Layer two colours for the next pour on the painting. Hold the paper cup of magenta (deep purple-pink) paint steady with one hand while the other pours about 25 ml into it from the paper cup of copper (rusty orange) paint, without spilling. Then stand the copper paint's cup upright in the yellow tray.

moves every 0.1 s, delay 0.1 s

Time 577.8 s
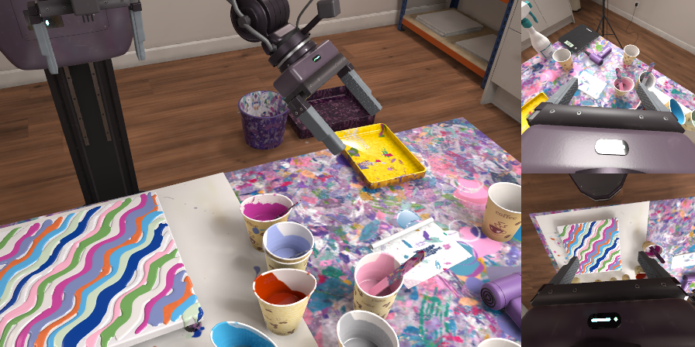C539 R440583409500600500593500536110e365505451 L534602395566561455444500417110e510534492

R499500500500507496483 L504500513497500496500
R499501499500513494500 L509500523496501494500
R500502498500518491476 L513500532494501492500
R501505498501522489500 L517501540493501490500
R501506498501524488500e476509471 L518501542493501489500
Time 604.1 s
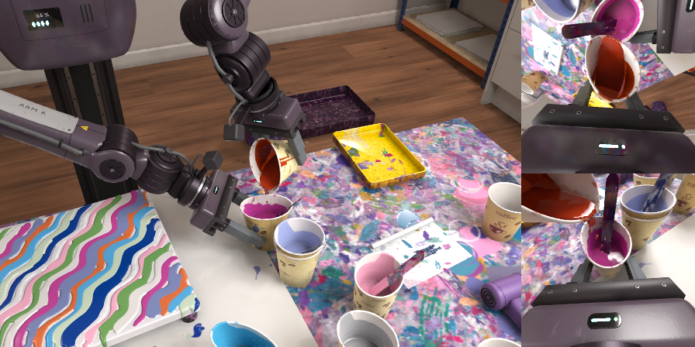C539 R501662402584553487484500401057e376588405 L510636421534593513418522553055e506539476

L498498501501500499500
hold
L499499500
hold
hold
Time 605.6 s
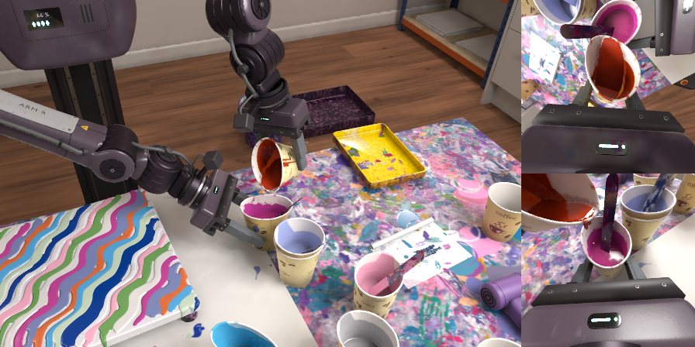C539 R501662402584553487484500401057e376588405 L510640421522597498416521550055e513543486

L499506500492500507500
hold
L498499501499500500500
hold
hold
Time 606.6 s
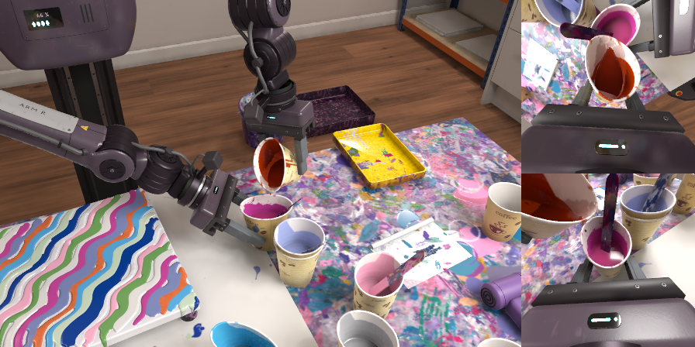C539 R501662402584553487484500401057e376588405 L510642421515598488414519548055e518548496

hold
hold
L499499501498500502500e504509504
L499500501495500504500e509516515
L500501503491500507500e512523528
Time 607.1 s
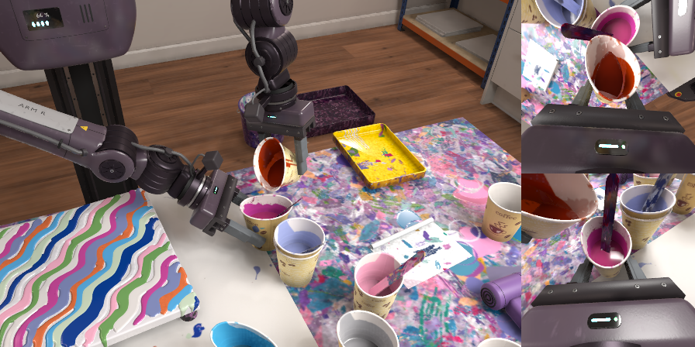C539 R501662402584553487484500401057e376588405 L510642421513598486414518548055e519549498

L501501503488500509500e512529537
L501501503486500511500e509535541
R499499500500500500528 L501501502485500511500
L501502503486498510500
L500502502487495509500
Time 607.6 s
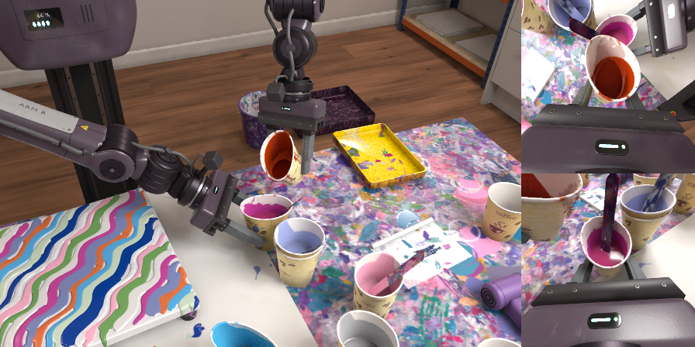C539 R501662402584553487484500401057e376588405 L512644422495593462411513543055e524565519

L499503501488491507500
L498504500488488505500
L498505501489486505500
R498498501 L499504501489486505500
R494495502 L499504501489486505500e494507519
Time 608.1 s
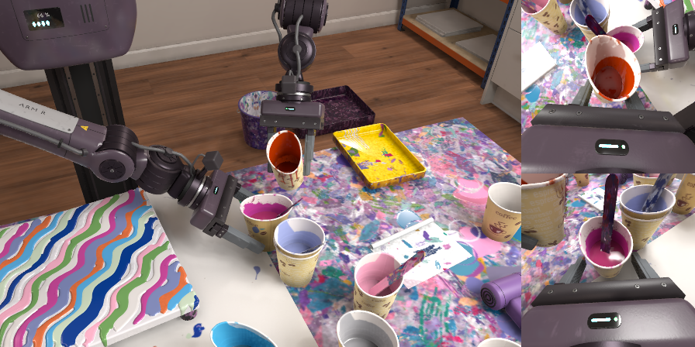C539 R501662402584553487484500401085e376588405 L512646423495581441403509521055e521576536

R489491502 L499505501489486505500
R483485503 L502505502490486504500
R478479504 L506503505491485503500
R477471504 L514502512494484502500
R477465504 L522501518496483501500
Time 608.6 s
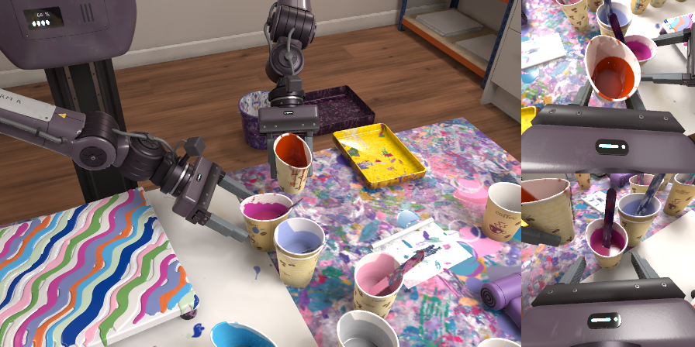C539 R493654403584553487484500401085e369583401 L514649424508569428400503492055e516580546

R478462504 L526501521497482500500
R480462504 L529500522498481499500
R484471503 L529500522498482499500
R490481502 L529501523498482499500
R495491501e498493500 L529501524499481499500
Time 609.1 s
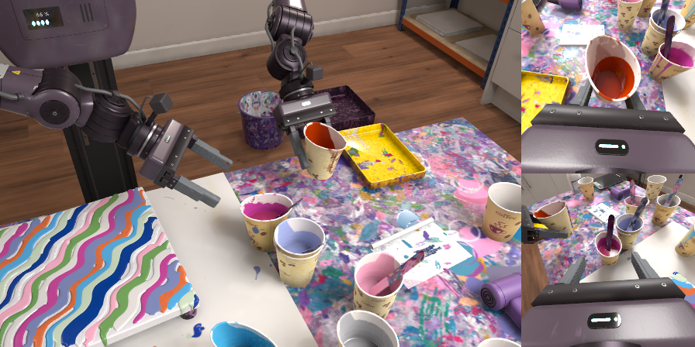C539 R483636405584553487484500401085e355572397 L530650436533565432409502458055e510582557

R498497501e501494501 L529501523499481499500
Re502499500 L529501523498482499500e499492503
L529500524498482499500e500489501
L528500524499482499500e499498502
L528501525499481499500
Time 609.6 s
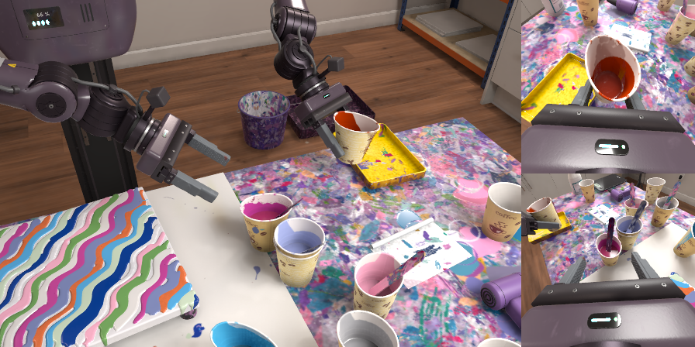C539 R482635405584553487484500401085e354569397 L547651449556563446430501429055e506581561

L527500525498481499500
L527501524498482499500
L522506521499485499500
L516511516499489499500e509492489
L509517509500493499500e514490485
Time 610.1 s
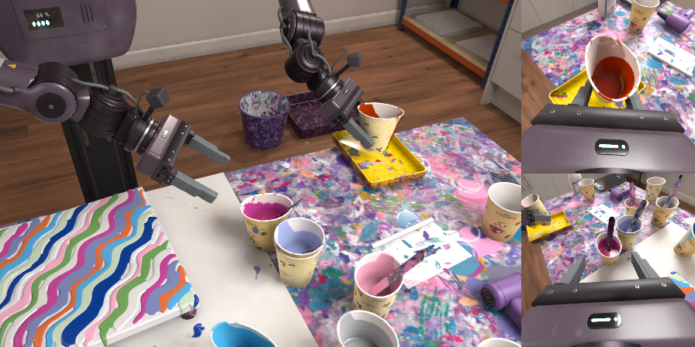C539 R482635405584553487484500401085e354570397 L561654462571561465456500410055e506581561

L503520504e515490483
L500516502e512491485
L499511501
L498507501
L498503500
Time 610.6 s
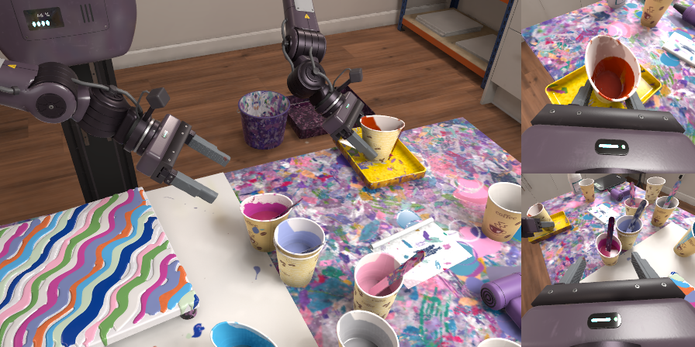C539 R482635405584553487484500401085e354570397 L563663464573560468460500408055e512576554

L499500500
hold
hold
hold
hold
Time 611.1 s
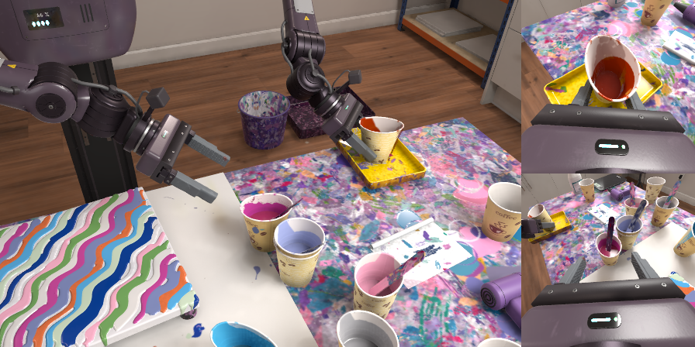C539 R482635405584553487484500401085e354570397 L563663464573560468460501408055e512576553

hold
L499500500499500501537
hold
L499500500500500500500
hold
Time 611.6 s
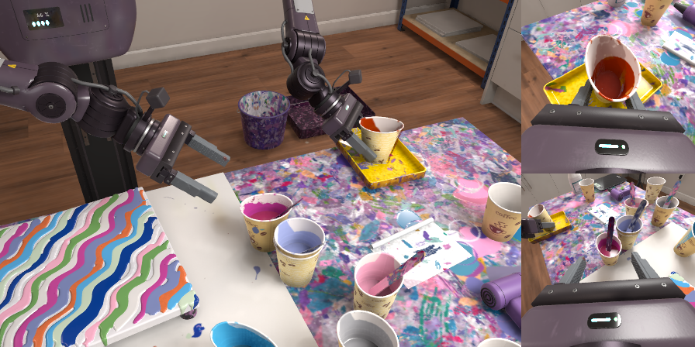C539 R482635405584553487484500401085e354570397 L563663463573560468460500408055e512576553

hold
hold
hold
hold
hold
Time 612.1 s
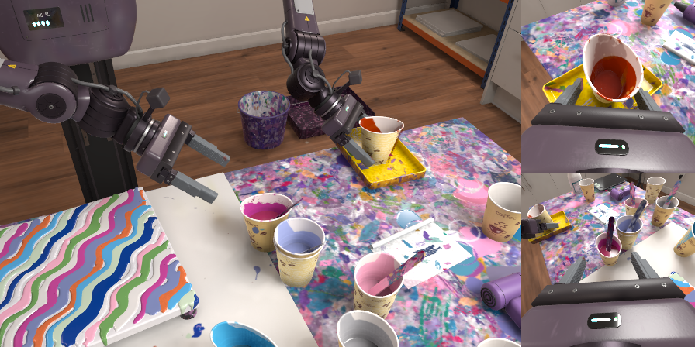C539 R482635405584553487484500401085e354570397 L563664463573560468460500408092e513576553

hold
hold
hold
L497497502
L493493504
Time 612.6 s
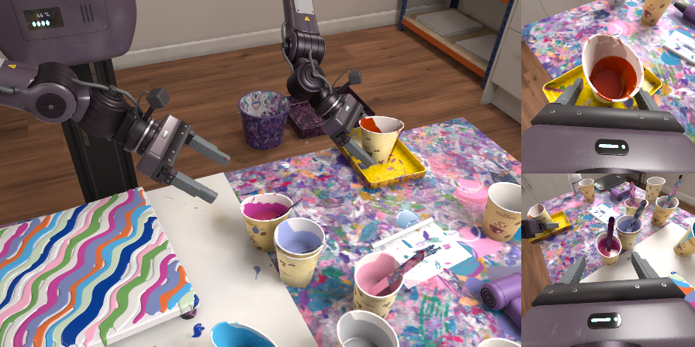C539 R482635405584553487484500401085e354570397 L563664463573560468460500408092e512576553

L488488506
L483481507
L480474509
L480467509
L481461509
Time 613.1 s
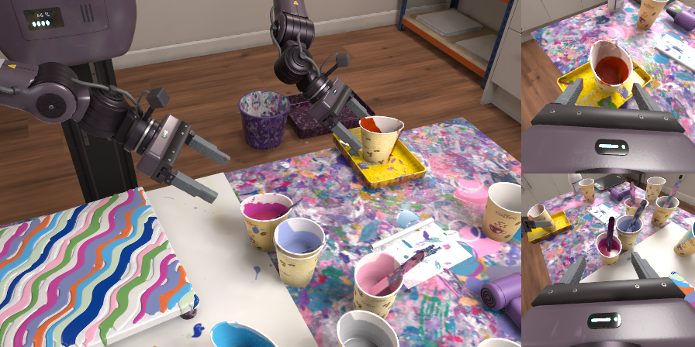C539 R482635405584553487484500401085e354570397 L555654467573560468460500408092e507575561

L481459508
L483465507
L489475506
L494485504e496508502
L497493501
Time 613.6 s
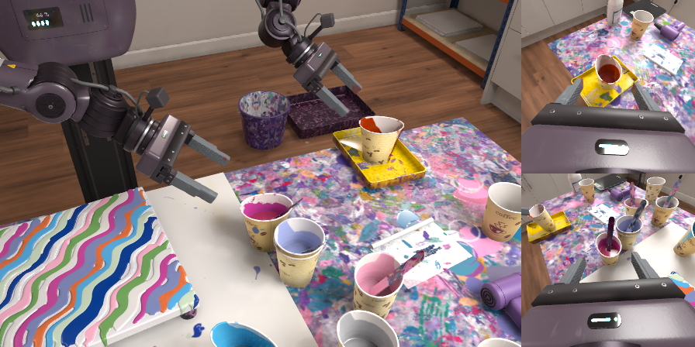C539 R482635405584553487484500401085e354570397 L547636471573560468460500408092e496577571

hold
hold
L499499501
hold
hold
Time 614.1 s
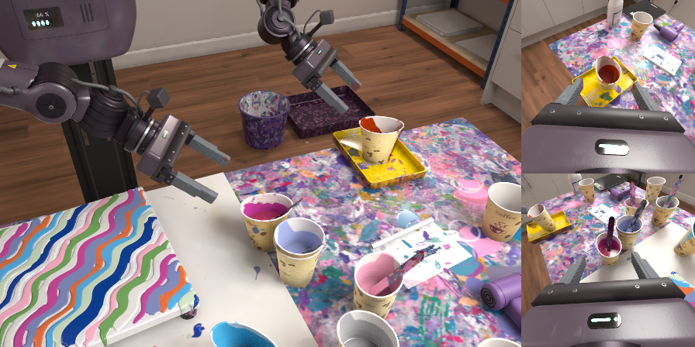C539 R482635405584553487484500401085e355570397 L546635471573560468460500408092e496579571

hold
hold
hold
hold
hold
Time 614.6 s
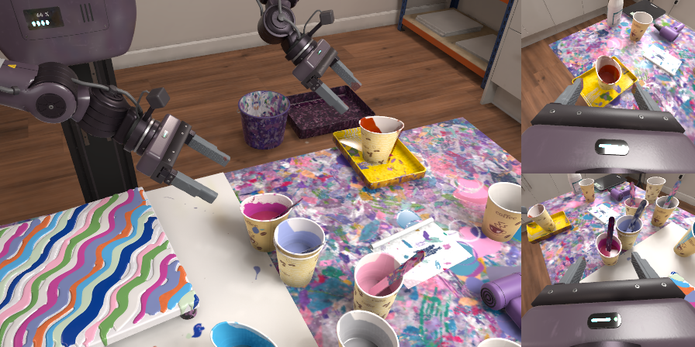C539 R482635405584553487484500401085e355570397 L546635471573560468460500408092e496579571

hold
hold
hold
hold
hold
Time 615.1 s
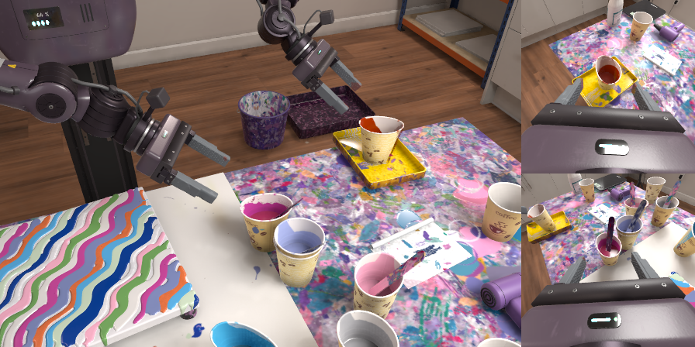C539 R482635405584553487484500401085e355570397 L546635471573560468460500408092e496579571

done
